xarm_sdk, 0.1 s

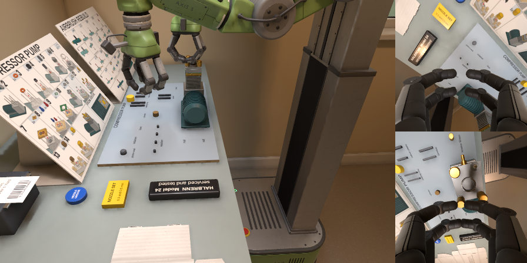R 386 13 1001, 3 11 -99, -98 21 -1, 10, tips 18 -13 131, 18 13 131, -18 6 130, -18 -6 130. L 490 238 1007, 0 0 -100, 65 -76 0, 15, tips 19 15 131, 18 -16 131, -18 -15 130, -18 15 130. Base. Camera 390 846 1278, -4 -83 -55, -100 5 0
right.set_servo_cartesian([385.6, 13.5, 1000.8, -179.6, 6.8, -102.0])
right.set_gripper_position(67)
right.move_thumb(18.4, -12.9, 131.1)
right.move_index(18.4, 13.0, 131.0)
right.move_middle(-18.4, 5.8, 129.7)
right.move_ring(-18.4, -6.0, 129.8)
left.set_servo_cartesian([490.3, 238.2, 1006.6, -180.0, -0.1, 40.4])
left.set_gripper_position(100)
left.move_thumb(18.6, 15.4, 130.8)
left.move_index(18.4, -15.5, 130.8)
left.move_middle(-18.4, -15.3, 130.4)
left.move_ring(-18.4, 14.8, 130.3)
base.move(0.0, 0.0, 0.0)

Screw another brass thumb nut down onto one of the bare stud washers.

right.set_servo_cartesian([394.1, 9.6, 1000.3, -179.9, 6.9, -132.0])
right.set_gripper_position(0)
right.move_thumb(18.4, -8.2, 128.8)
right.move_index(18.4, 4.0, 126.8)
right.move_middle(-18.4, 0.0, 126.7)
right.move_ring(-18.4, -0.2, 126.8)
left.set_servo_cartesian([490.5, 238.4, 1006.5, -180.0, 0.0, 40.4])
left.move_thumb(18.6, 15.2, 130.7)
left.move_index(18.4, -15.6, 131.0)
left.move_middle(-18.4, -14.5, 130.4)
left.move_ring(-18.4, 15.1, 130.5)
